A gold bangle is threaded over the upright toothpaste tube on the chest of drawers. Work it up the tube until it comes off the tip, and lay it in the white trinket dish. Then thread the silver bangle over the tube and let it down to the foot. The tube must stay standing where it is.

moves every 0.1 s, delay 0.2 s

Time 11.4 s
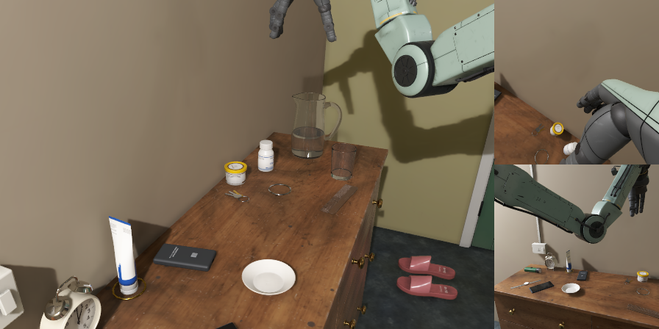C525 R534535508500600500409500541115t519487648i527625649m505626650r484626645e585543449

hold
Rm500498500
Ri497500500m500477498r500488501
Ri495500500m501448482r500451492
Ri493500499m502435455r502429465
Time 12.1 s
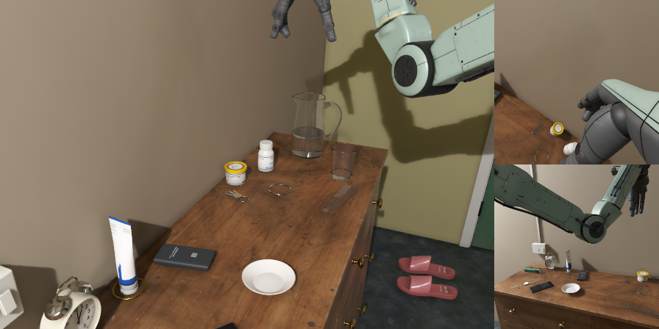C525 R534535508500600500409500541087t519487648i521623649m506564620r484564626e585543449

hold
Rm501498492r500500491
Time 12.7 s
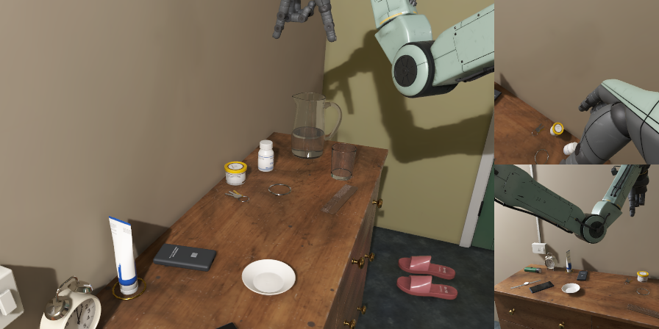C525 R534536508499600500409499542080t520487648i519620650m508553590r486548580e585544448

R480527477497508504500t500511501i500491500
R476532472496510505500t500511500i500490500
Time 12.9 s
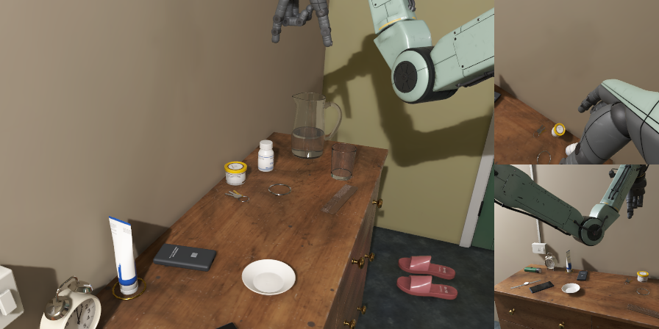C525 R531540505498600498411499545070t520494649i520614650m508553590r486548580e584548445

R475534471496510505500t500511500i500489498
R475535471496510504500t500510500i500489492
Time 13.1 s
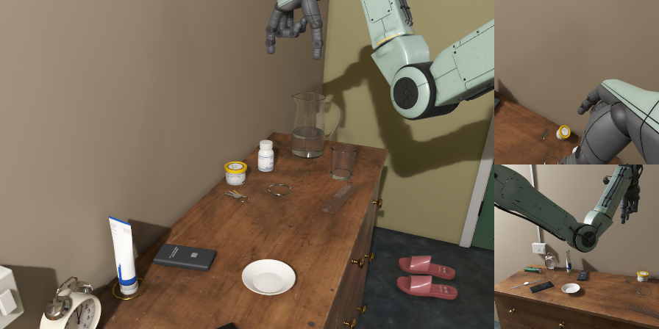C525 R525547498494600496415497552061t520500649i520608650m508553590r486548580e583555438

R475535471496510504500t500508497i500492492
R475535470496509505500t500509491i500496492
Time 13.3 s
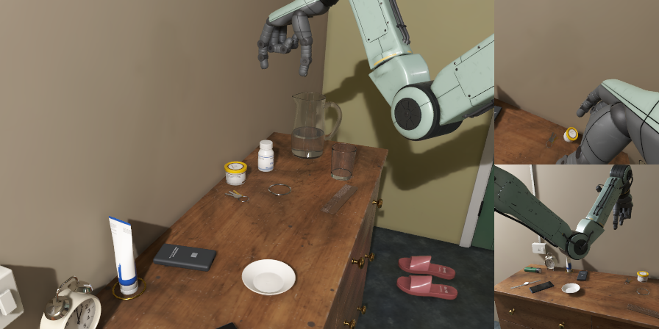C525 R519555492490599493419496559050t520507649i520599648m508553590r486548580e582561430

R475534470496509505500t501508494i500498499
R475534471496510505500t500509502i501490496m500500497r500501497
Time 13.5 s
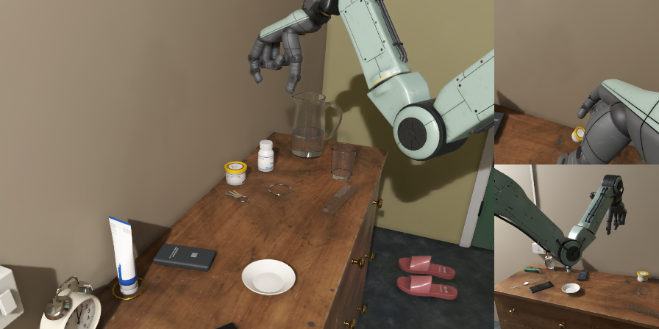C525 R512564483485598490425495566040t520515644i520595641m508553590r486548580e582567423

R475535471496510505500t499497503i500499497m500499500r501500500
R475534470497510505500t500500495i500501497r500500501
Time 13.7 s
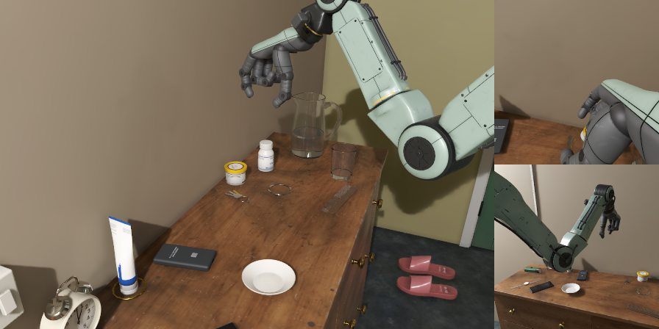C525 R508570479482598489429495570037t520517644i520593641m508553589r486548579e583572415

R475534470497510505500t500503495i500501501m500500501r500500501
R475535471496510505500t501513494i501491499m500500497r500500497
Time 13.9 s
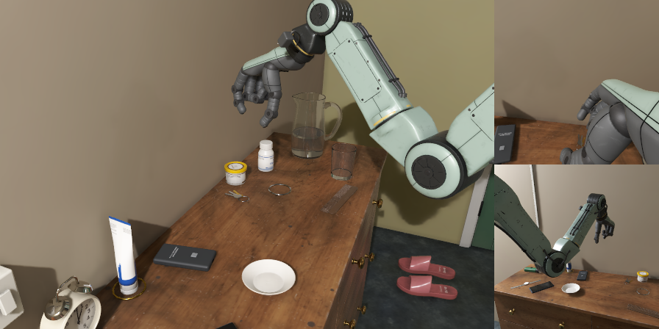C525 R502578472477597488435494576037t520516645i520592638m508552589r487548579e584576407

R475535471496510505500t500500496i500501500m500501500r500500499
R475535470496510505500t500500499i500499499m500500499
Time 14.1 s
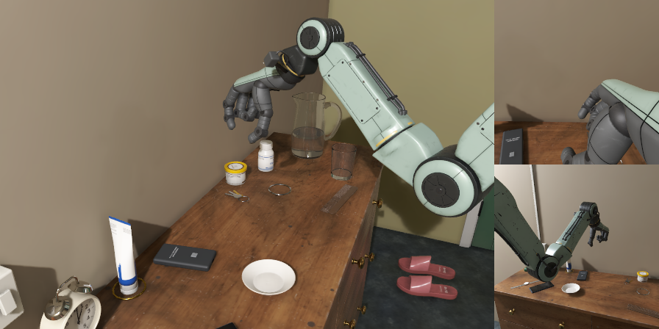C525 R496586465473595487442494581031t520521641i521590639m508552589r487549579e585579400

R475535470496510505500t500502500i500498499m500500497r500501497
R475534470497510505500t500496498i500504500m500500501r500500501
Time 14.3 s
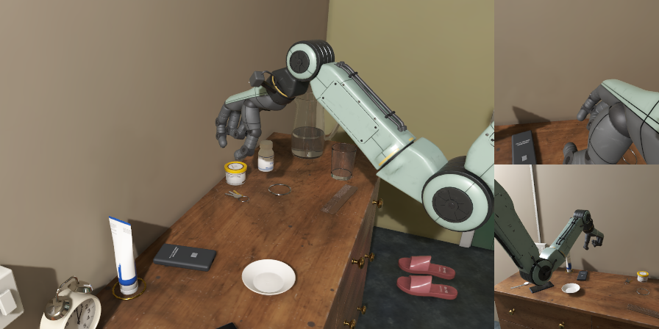C525 R490593459468594486448495585031t520521638i521591638m508553588r487548578e587581394

R475535470497510505500t500496498r500500502
R475535471496510505500
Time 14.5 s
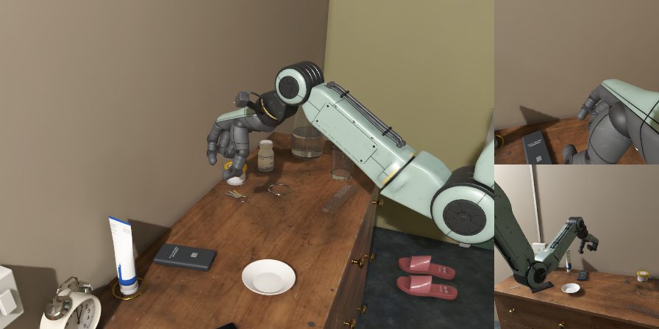C525 R484601452464592487455496589028t520523639i521588638m508552586r487549577e588583390

R476535471496510505500
R475535472496509505500
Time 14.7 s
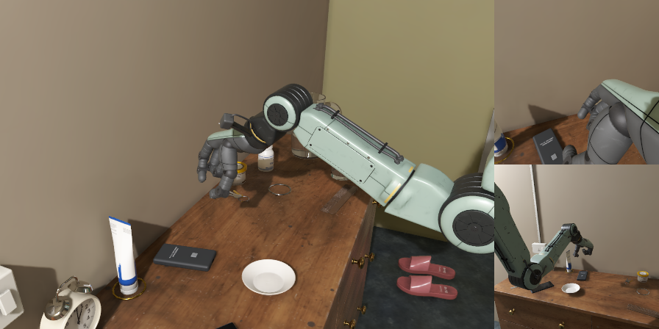C525 R477611444459590487464497593036t520518637i521594638m508553589r487549580e588584386

R475535474497508504500
R475535479498506503500
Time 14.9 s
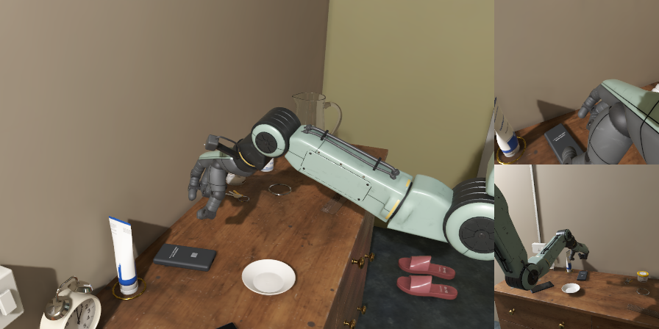C525 R471619438455588487471499596037t520518637i521594638m508553589r487549580e588584383

R475535484498504502500
R479531490499502502500
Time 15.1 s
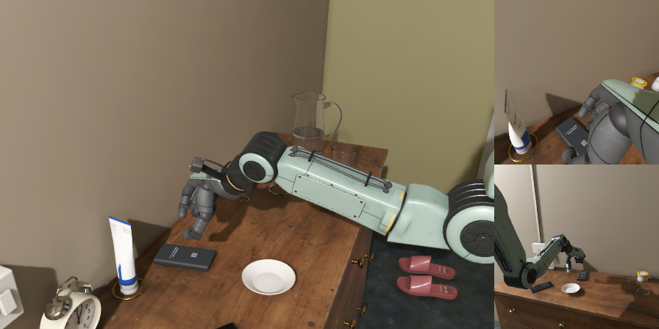C525 R465627433453587488475500597037t520518637i521595638m508553589r487549580e585583382

R484523495500501501500
R491514498
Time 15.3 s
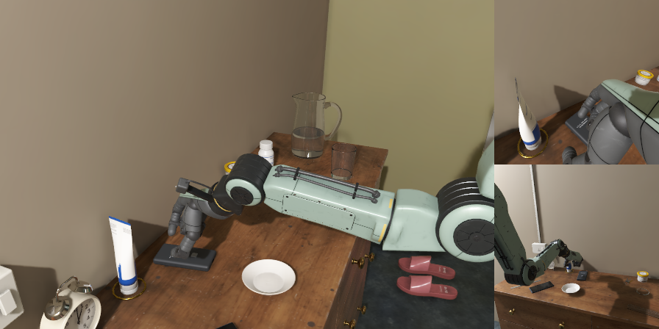C525 R461633431452587488476500597037t520518637i521595638m508553589r487549580e582582382

hold
R500500501
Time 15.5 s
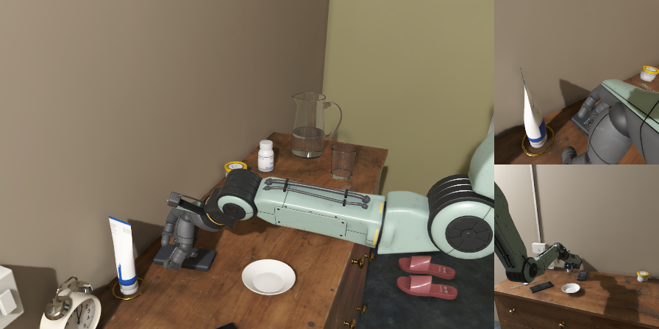C525 R459636431452587488476500597037t520518637i521595638m508553589r487549580e579581382

hold
hold
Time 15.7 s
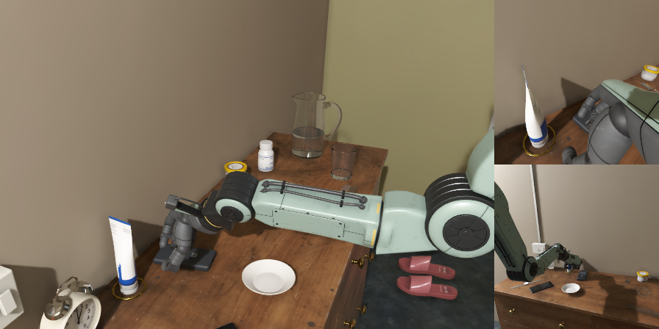C525 R459636431452587488476500597037t520518637i521595638m508553589r487549580e579581382

hold
R494504498t499498503i499502503
R488508495t499497506i499504507
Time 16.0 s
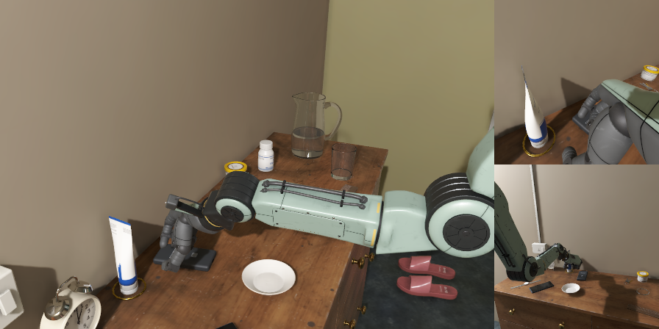C525 R459636431452587488476500597037t520518637i521595638m508553589r487549580e579581382

R482511493500499500500i499503506
R477513492
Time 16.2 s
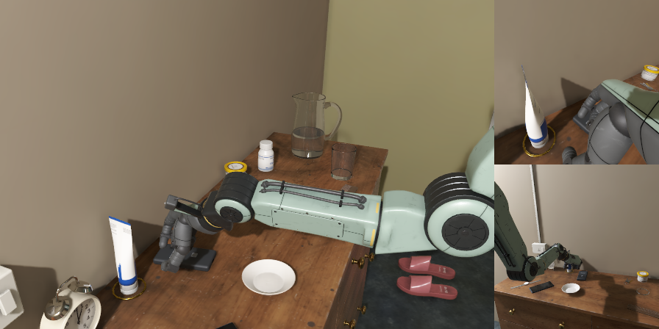C525 R456638430452587488476500597040t520516640i520597642m508553589r487549580e576580383

R476514492
R478514492
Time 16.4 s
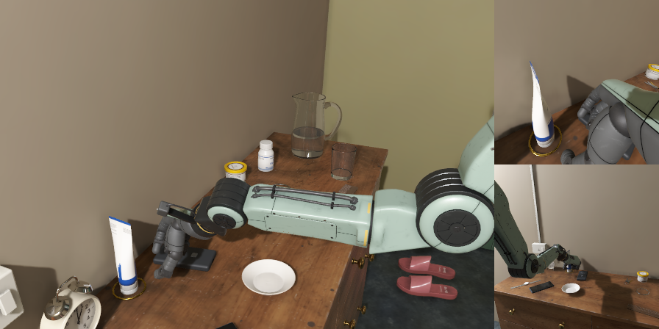C525 R451641428452587488475500597042t519515643i519598645m508553589r487549580e571577383

R483514493500499500500t500499500
R489513496
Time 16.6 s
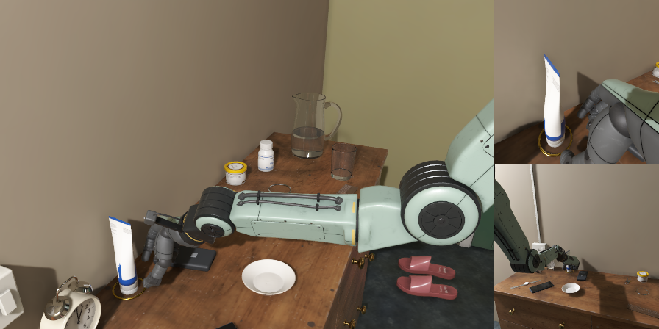C525 R446644427452587488475500597041t519515643i519598645m508553589r487549580e565574384

R494511498
R497508499
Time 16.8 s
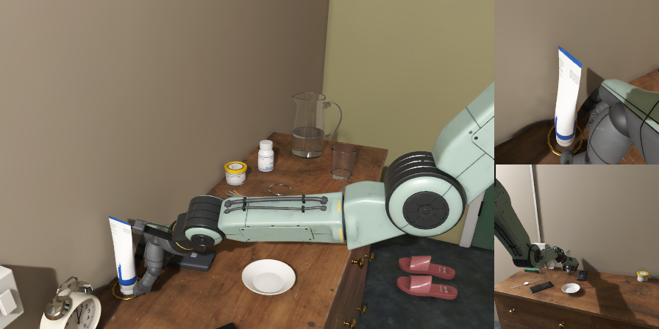C525 R444646426452587487474500597042t519515643i519598645m508553589r487549580e561571384

R498504500
hold
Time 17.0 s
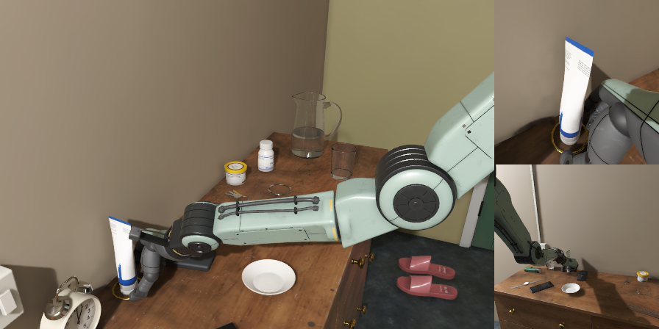C525 R442648425452587487474500597042t520514643i519598645m508553589r487549580e559570384

hold
R499505500t499501498i500499497
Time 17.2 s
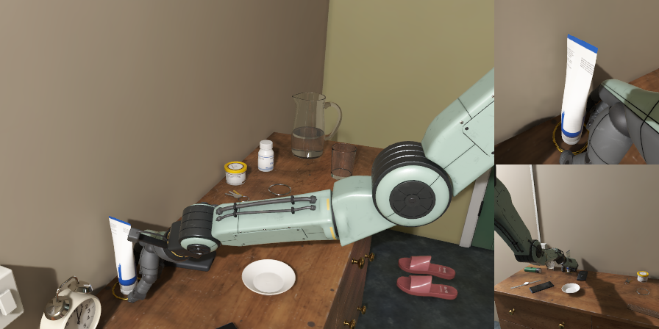C525 R442648425452587487474500597042t520514643i519598645m508553589r487549580e558569385

R498507500t501505491i501495491
R498509499i502494489
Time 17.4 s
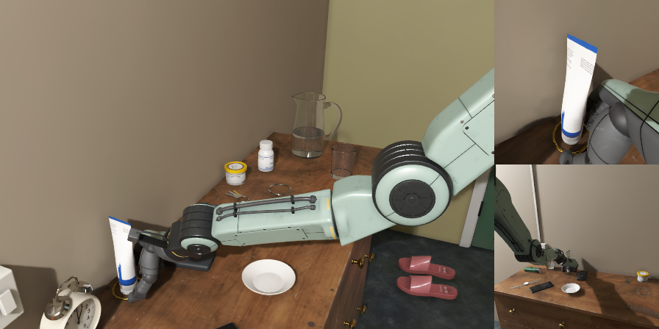C525 R442648425452587487474500597042t520514643i519598645m508553589r487549580e558569385

R498508500t500505492
R499504500t500505493i501496494
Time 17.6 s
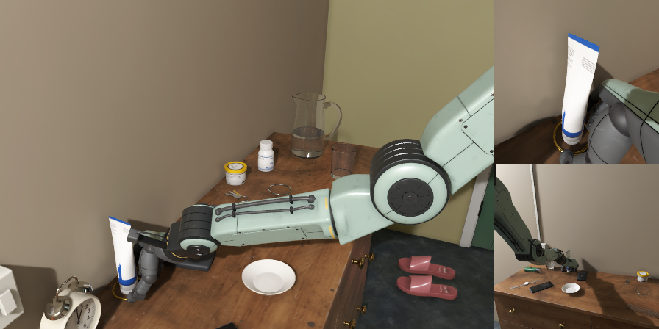C525 R441650425452587487474500597036t522518636i521593637m508553589r487549580e557568385

Rt498502500i500498501
R501496501t498504501i500494501m500500497r500500497
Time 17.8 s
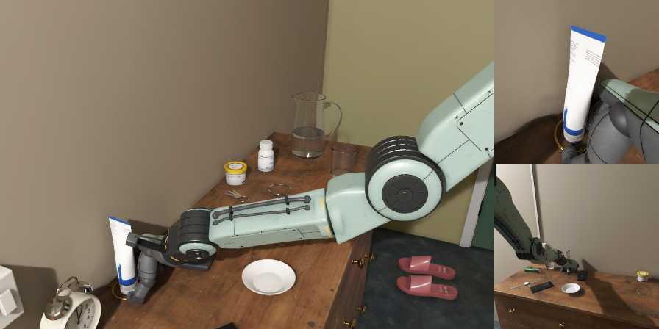C525 R441651425452587487474500597035t522519634i521594634m508553589r487549580e556567385

R500491501m500500496r500500496
R499488501t500505499i501493498
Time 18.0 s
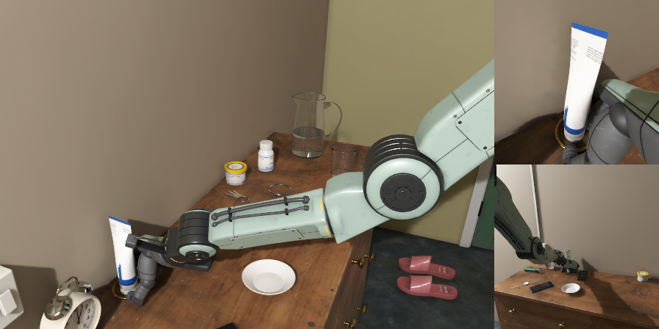C525 R441651425452587487474500597035t522519633i521595634m508553589r487549580e556567385

R500486500m500500496r500500496
R501487499
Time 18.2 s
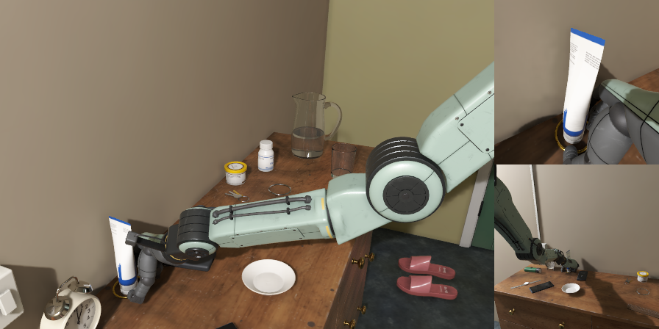C525 R441649425452587487474500597035t520518635i521593635m508553586r487549577e558568385

R500489499i501494498m500500496r500500497
R500494500m500500496r500501497
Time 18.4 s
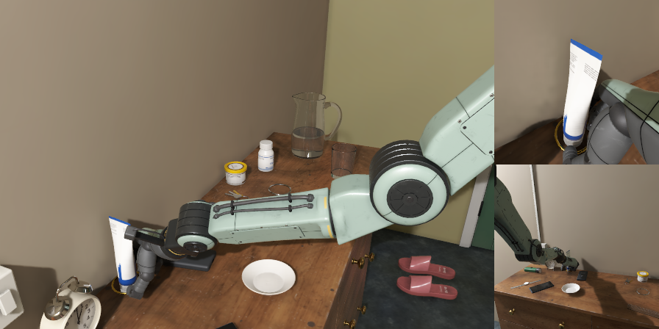C525 R441645425452587487474500597035t521519634i521594635m508553584r487549574e559570384

hold
Rt500505499m500500497r500501497
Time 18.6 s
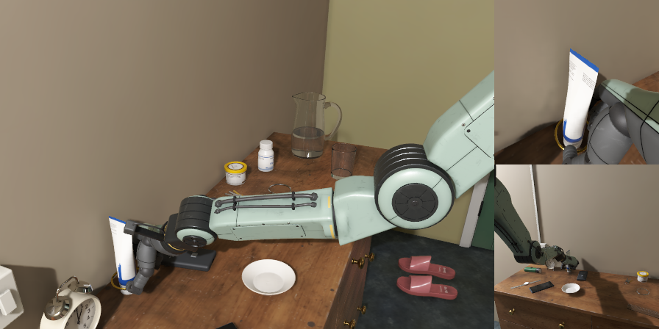C525 R441643425452587487474500597035t521519634i521594634m508553581r487549573e560570384

hold
R500498500
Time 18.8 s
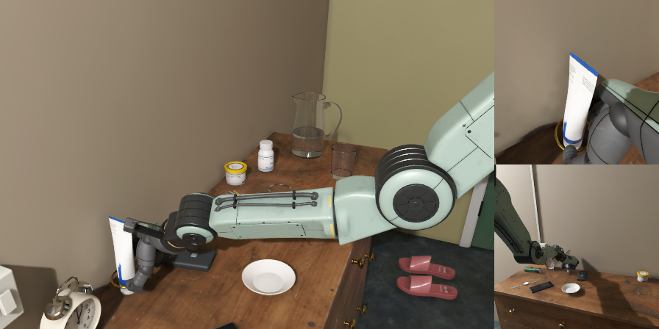C525 R441644425452587487474500597035t521519634i521594634m508553579r487550571e560570384

R500490500500502500500
R500480500500505500500
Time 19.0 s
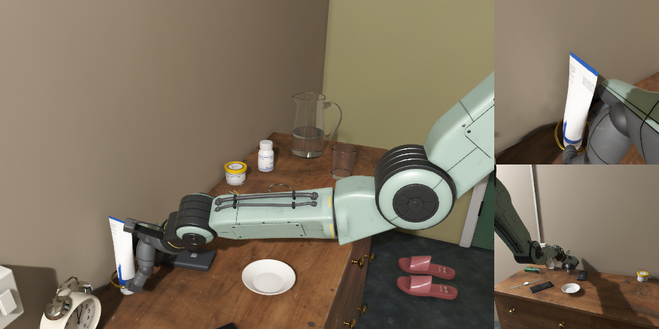C525 R441643425452587487475500597035t521519634i521594634m508553578r487550570e560570384

R500472499500506500500
R500467499500506500500
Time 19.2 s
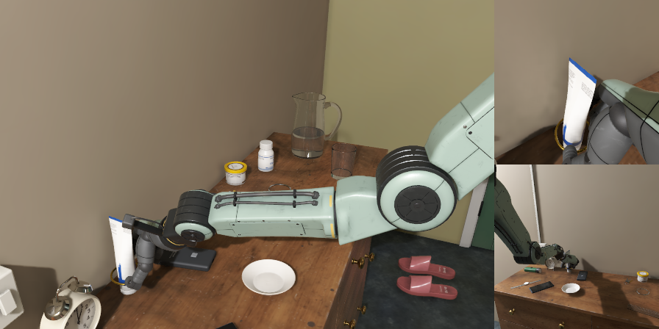C525 R441639425451587489478500598035t521519634i521594634m508553578r487550570e561571383

R501466500500504500500
R501468500500502500500
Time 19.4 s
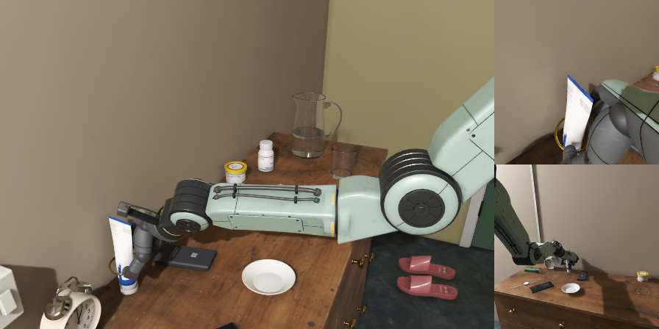C525 R441631425451587491483500598035t521519634i521594634m508553578r487550570e562572382

R500470501
R499472501
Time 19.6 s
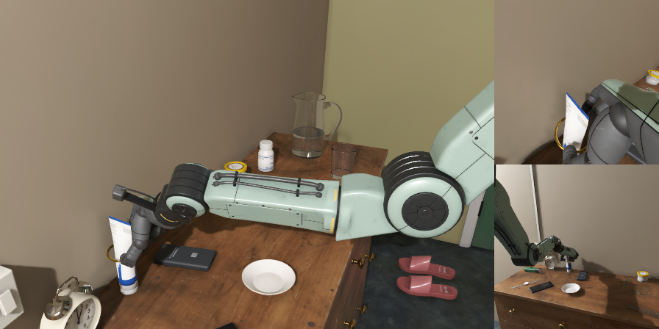C525 R442622425450586492484500599035t521519634i521594634m508553578r487550570e563572382

R499475501
R500479500
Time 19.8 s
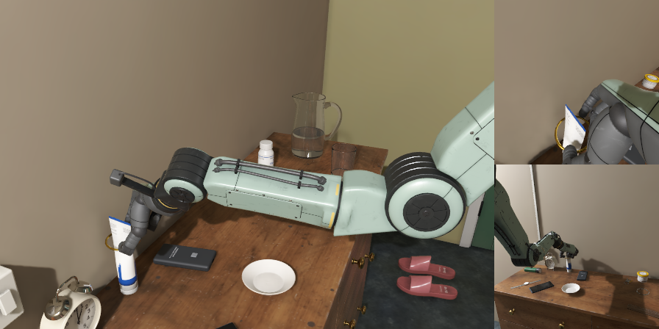C525 R442618425450586492484500599035t521519634i521594634m508553578r487550570e562572382

R500480500
R500480500
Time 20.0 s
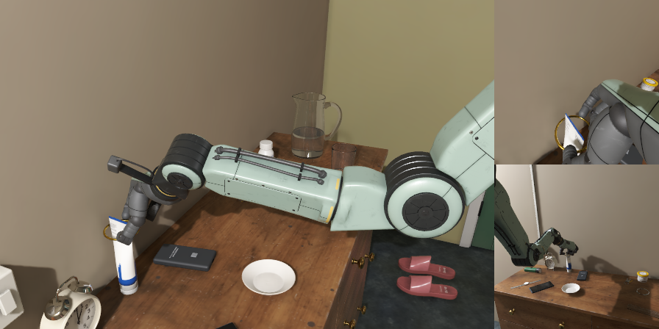C525 R442612425450587492484500599035t521519634i521594634m508553578r487550570e562572382

R501479500
R505479500500501499500
